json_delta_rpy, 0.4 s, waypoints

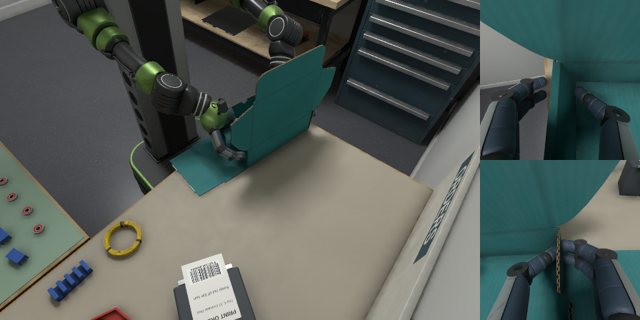R 534 -121 859, 87 0 -49, -1 -100 -3, 0, tips 0 -6 143, 12 8 141, -12 8 142. L 539 103 849, 68 8 -73, -6 -98 -17, 41, tips 0 31 146, 12 -28 146, -12 -28 146. Base. Camera 885 -462 1447, -45 43 -78, 67 74 2

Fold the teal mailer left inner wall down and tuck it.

{"right": {"position": {"x": 1.8, "y": 0.2, "z": -0.9}, "rotation": {"roll": 0.1, "pitch": 0.1, "yaw": -0.1}, "thumb": {"thumb_x": 0.0, "thumb_y": 16.2, "thumb_z": -8.4}, "index": {"index_x": 0.0, "index_y": -14.0, "index_z": -7.0}, "middle": {"middle_x": 0.0, "middle_y": -13.1, "middle_z": -6.3}}, "left": {"position": {"x": 1.4, "y": -0.3, "z": -1.1}, "rotation": {"roll": 0.1, "pitch": 0.1, "yaw": 0.0}, "grip": 0.31, "thumb": {"thumb_x": 0.0, "thumb_y": -3.0, "thumb_z": -1.0}, "index": {"index_x": 0.0, "index_y": -0.4, "index_z": 0.1}, "middle": {"middle_x": 0.0, "middle_y": -0.4, "middle_z": 0.1}}, "base": {"forward": 0.1, "left": -0.2, "turn_left": 0.0}}
